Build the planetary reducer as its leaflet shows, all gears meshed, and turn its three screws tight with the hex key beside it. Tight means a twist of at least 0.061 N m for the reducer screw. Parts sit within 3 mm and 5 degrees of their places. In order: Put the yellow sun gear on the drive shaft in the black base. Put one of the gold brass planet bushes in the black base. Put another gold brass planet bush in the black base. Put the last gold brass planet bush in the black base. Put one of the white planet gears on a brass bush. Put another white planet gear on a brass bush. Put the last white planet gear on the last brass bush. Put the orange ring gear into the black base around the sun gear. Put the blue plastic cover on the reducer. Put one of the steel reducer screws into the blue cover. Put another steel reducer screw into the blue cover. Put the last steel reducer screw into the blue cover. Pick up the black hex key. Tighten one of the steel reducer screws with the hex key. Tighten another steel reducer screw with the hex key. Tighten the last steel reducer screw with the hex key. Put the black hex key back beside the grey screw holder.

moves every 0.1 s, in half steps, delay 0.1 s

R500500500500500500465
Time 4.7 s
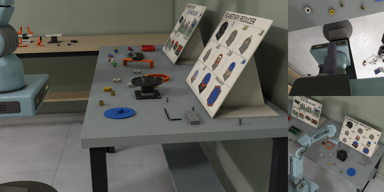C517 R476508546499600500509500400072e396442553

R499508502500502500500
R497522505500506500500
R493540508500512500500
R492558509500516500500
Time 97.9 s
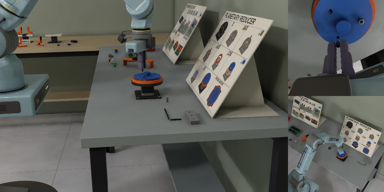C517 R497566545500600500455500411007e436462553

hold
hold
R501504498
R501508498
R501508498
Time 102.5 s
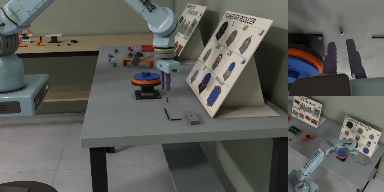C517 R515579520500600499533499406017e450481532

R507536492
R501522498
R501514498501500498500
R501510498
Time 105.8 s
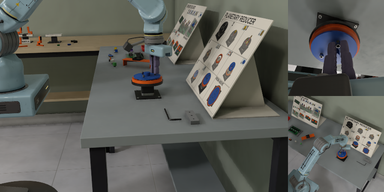C517 R507570539500600500555500416008e442469541

R500506500
hold
hold
R502504501500538500500
R503504502500578500500
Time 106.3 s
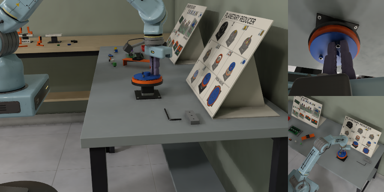C517 R507571539500600500545500411007e442470542

R503504502500590500500
R503502502500592500500
R503502499500592500500
R503502499502588501515
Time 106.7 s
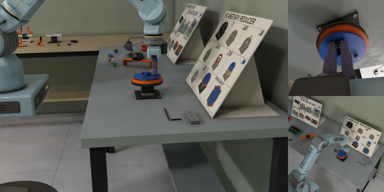C517 R508571540500600500478500402007e443470549

R503502499502554501506
R500502500500518500500
R500500500
hold
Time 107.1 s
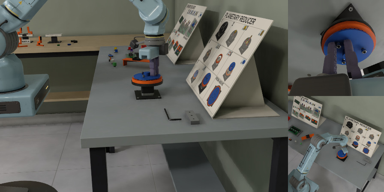C517 R508571540500600500454500411014e444470551

R502498501
R502494504
R502484504
R500476500500496500511
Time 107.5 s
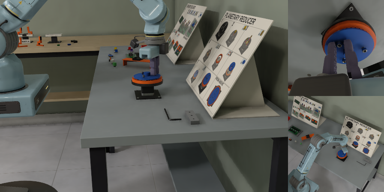C517 R508569540500600500455500411014e444470552

R501480491500478500500
R501490479500458500500
R502500459500438500500
R503504441500422500500
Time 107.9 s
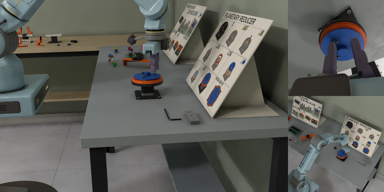C517 R509567535500600500483500401025e442469546

R505508421500418500500
R507510408498418499500
R505514403498416499500
R505514403500416500500
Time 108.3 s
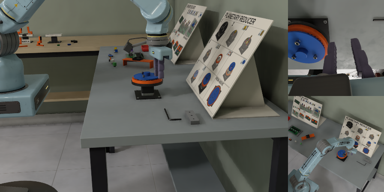C517 R510569514500600500552500415025e443473530

R506516401500416500500
R504518404500418500500
R505520407500418500500
R506524405498418499500
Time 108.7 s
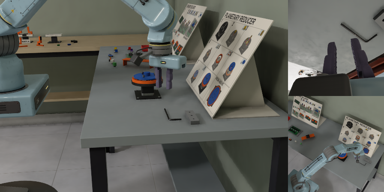C517 R511573495499600500589501455025e442482514

R505526419498426499500
R503528434500436500500
R502528459500454500500
R502526478500470500500
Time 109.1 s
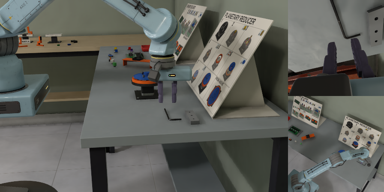C517 R512579481500600500600500500025e442491503

R501514494500484500500
hold
R500500500
hold
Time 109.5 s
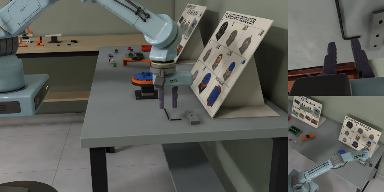C517 R512581480500600500600500508025e443493502

hold
hold
R509520501500500500490
R518538501
R513538501500498500500
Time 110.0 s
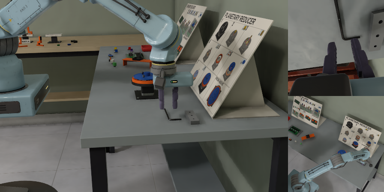C517 R514585480499600500600501507016e445496502

R504524500
R502514501
hold
R502502501
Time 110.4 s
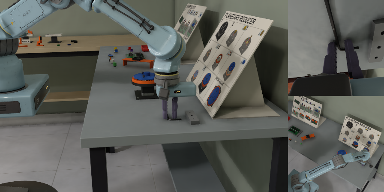C517 R515589480500600500600500508015e446499501

R503502499500500500486
hold
R500502500
hold
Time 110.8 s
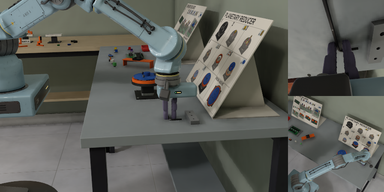C517 R515589480500600500600500508005e446499501

hold
hold
R499488502
R497472505500502500500
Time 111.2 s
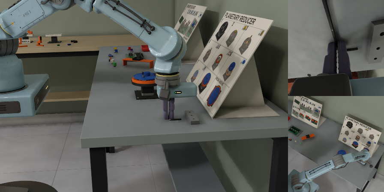C517 R515588480500600500600500508004e446498502

R490454520501516498500
R483446539500530500500
R472444565500544500500
R463450585500554500500
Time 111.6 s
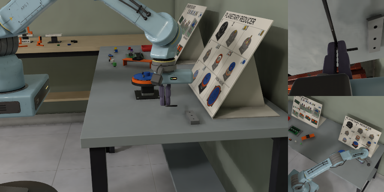C517 R512577488500600500599500487004e442486507

R456458595500558500500
R457468598502556501500
R455474601502558501500
R454480599500558500500
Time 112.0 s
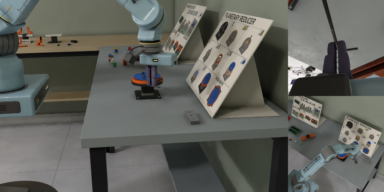C517 R502569510501600500584500446004e436470522

R459490590500552500500
R467500574502544501500
R480510549502534501500
R491518523500522500500
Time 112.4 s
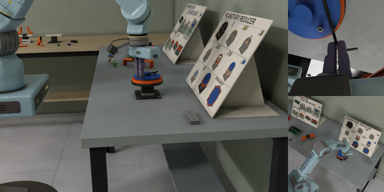C517 R494569526501600500562500421004e433463533

R496518507
R499510502500502500515
hold
hold
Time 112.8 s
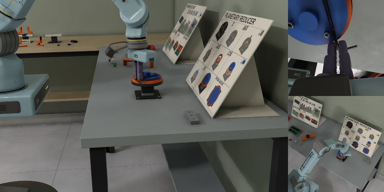C517 R494571527500600500558500418016e434464534

hold
hold
R499496502
R496492502
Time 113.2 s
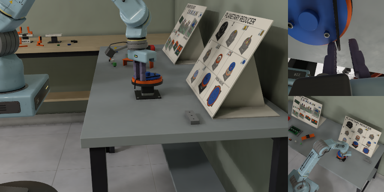C517 R494571527501600500558500418021e434464534

R485492502
R475496499
R482498499
hold
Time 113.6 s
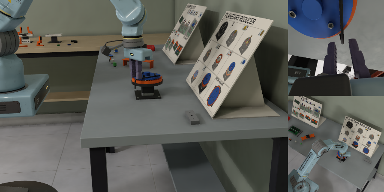C517 R490570527501600500558500418021e431462534

hold
hold
hold
R502512497502514501496
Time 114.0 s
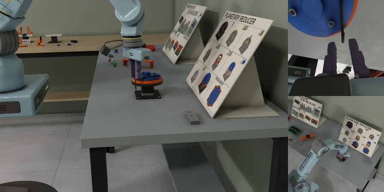C517 R490570527501600500558500418021e431462534

R504524493501526503489
R505520491499518502500
R504508493
R503502495
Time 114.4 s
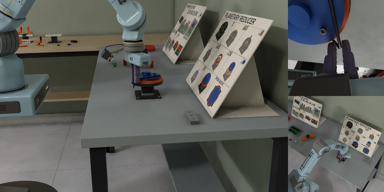C517 R491573525500600500548500412010e434464534

hold
R500500500
R500500500500502500490
hold
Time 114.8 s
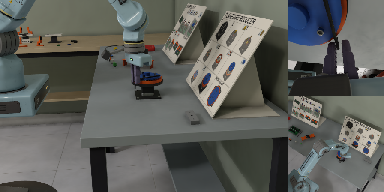C517 R491574525499600500547500412010e434464534

hold
hold
hold
hold
R498496499
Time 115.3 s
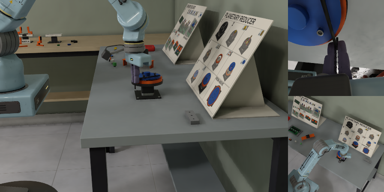C517 R491574525499600500547500412004e434464534

R498492499
R500488500
R502486501
R500480500
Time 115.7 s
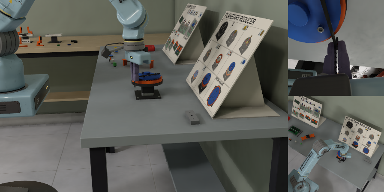C517 R491571525499600500547500412004e433463535

R500476500500494500500
R502474501500474500500
R504476505500452500500
R506478509500428500500
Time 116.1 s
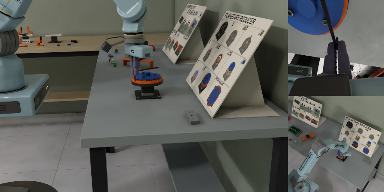C517 R492566525500600500563500423004e430461534

R510480511500412500500
R512482512500406500500
R512484514500406500500
R514486515500406500500
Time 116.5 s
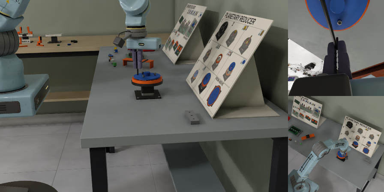C517 R494562528500600500598500481004e429461530

R514490515500404500500
R512494514500414500500
R511496513500428500500
R508500510500446500500
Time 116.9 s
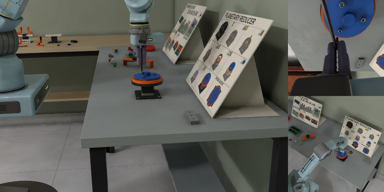C517 R497560531500600500589500545004e429463526

R506504506500466500500e504510481
R502502501500482500500e502506485
hold
hold
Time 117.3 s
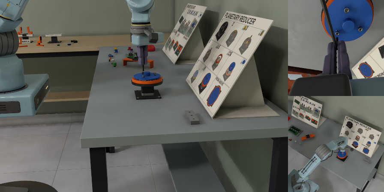C517 R497560532500600500581500559004e429464523

hold
R500506500500486500500
R501510498500474500500
R501512498502470501500
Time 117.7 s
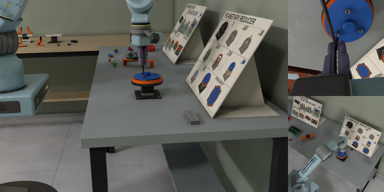C517 R498561532500600500574500567004e430465522

R501512498500470500500
R500514500500480500500
R500514500
R500508500
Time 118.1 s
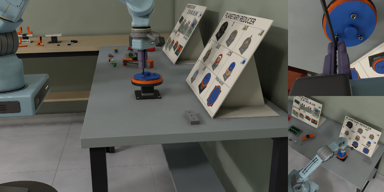C517 R498564532500600500564500577004e431467520

hold
hold
R500502500500548500500
R501502503500594500500
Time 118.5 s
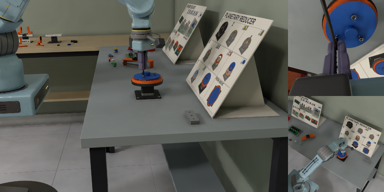C517 R498565532500600500575500566004e431466521

R501502503500608500500
R501502503500610500500
R502502501500614500500
R502502501500612500500
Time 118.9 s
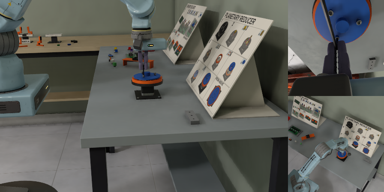C517 R498565532500600501599500489004e432464529

R502502501500616500500
R503502499500614500500
R503502499500616500500
R503502499499616502500
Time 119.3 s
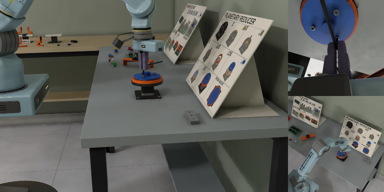C517 R498565533501600501554500416004e434463537

R504502498499616502500
R504502498502616501500
R502502497502616501500
R502502497500614500500
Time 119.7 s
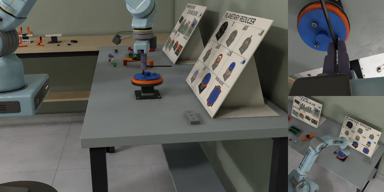C517 R499565532500600501469501405004e436463545

R502502497500616500500
R500502496500616500500
R500502496500616500500
R500502496500616500500
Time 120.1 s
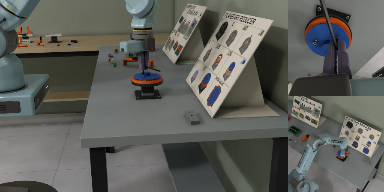C517 R499565532500600500407500464004e438464554

R499502497502616501500
R498504496502614501500
R498504496500616500500
R497504498500616500500
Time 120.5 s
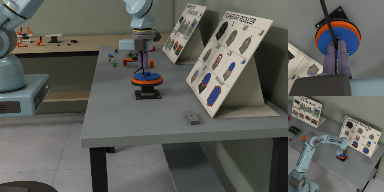C517 R498565531500600500413500550004e440466563

R497504498500616500500
R498504499500616500500
R498504499500614500500
R497504501500616500500
